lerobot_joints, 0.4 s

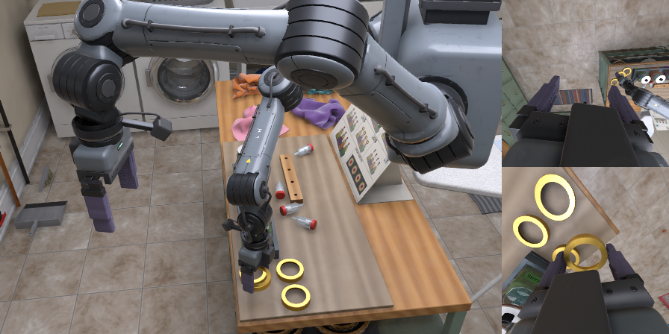R joints 67 -10 -114 67 -63 -14 7, 369 95 98, 1 0 -100, 32 95 0, 77. L joints -34 147 27 78 -78 48 114, 527 419 606, 0 0 -100, 0 -100 0, 94. Torso joints 713. Base. Camera 207 991 1121, 15 -79 -59, -99 -16 -3
{"right_j1.pos": 66.6, "right_j2.pos": -10.3, "right_j3.pos": -114.1, "right_j4.pos": 66.9, "right_j5.pos": -63.1, "right_j6.pos": -14.1, "right_j7.pos": 7.2, "right_grip.pos": 82, "left_j1.pos": -33.6, "left_j2.pos": 146.8, "left_j3.pos": 27.0, "left_j4.pos": 78.2, "left_j5.pos": -78.1, "left_j6.pos": 47.8, "left_j7.pos": 114.0, "left_grip.pos": 100, "t1.pos": 713.4, "forward.pos": 0.0, "left.pos": 0.0, "turn_left.pos": 0.0}

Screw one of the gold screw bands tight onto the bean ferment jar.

{"right_j1.pos": 81.8, "right_j2.pos": 1.3, "right_j3.pos": -120.1, "right_j4.pos": 90.3, "right_j5.pos": -59.9, "right_j6.pos": -8.3, "right_j7.pos": -28.2, "right_grip.pos": 71, "left_j1.pos": -33.6, "left_j2.pos": 146.7, "left_j3.pos": 27.0, "left_j4.pos": 78.3, "left_j5.pos": -78.1, "left_j6.pos": 47.8, "left_j7.pos": 114.1, "left_grip.pos": 100, "t1.pos": 713.9, "forward.pos": 0.0, "left.pos": 0.0, "turn_left.pos": 0.0}
